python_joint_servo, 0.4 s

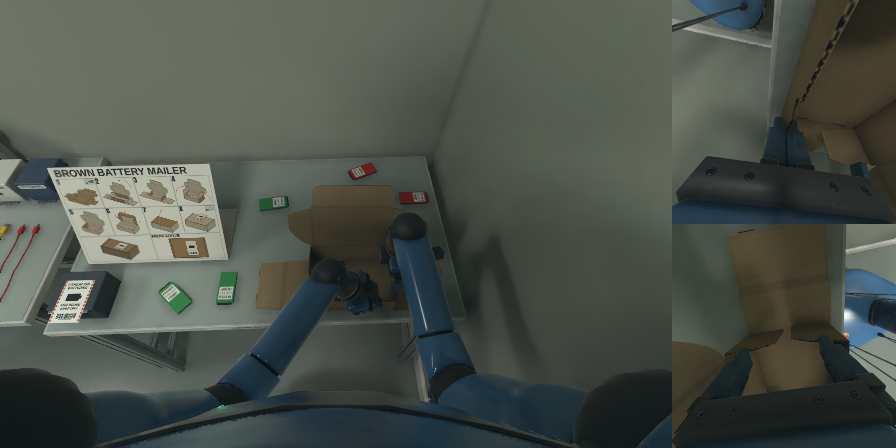R joints -9 5 94 0 -97 -84, 470 -153 85, 4 0 -100, -100 -5 -4, 94. L joints -34 2 88 27 -71 -58, 387 -104 63, 3 -53 -85, 100 4 1, 6. Torso joints 826. Base. Head 0 57. Camera 94 2 899, 54 0 -84, 0 -100 0
right.servo_j([-0.161, 0.093, 1.639, -0.007, -1.696, -1.457])
right.gripper.move(0.094)
left.servo_j([-0.588, 0.029, 1.539, 0.464, -1.247, -1.018])
left.gripper.move(0.006)
torso.move(0.826)
base.move(0.000, 0.000, 0.000)
head.move(0.002, 1.001)

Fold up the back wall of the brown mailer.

right.servo_j([-0.156, 0.093, 1.609, 0.001, -1.704, -1.461])
left.servo_j([-0.587, 0.037, 1.513, 0.470, -1.237, -1.024])
left.gripper.move(0.000)
torso.move(0.825)
head.move(0.003, 1.000)
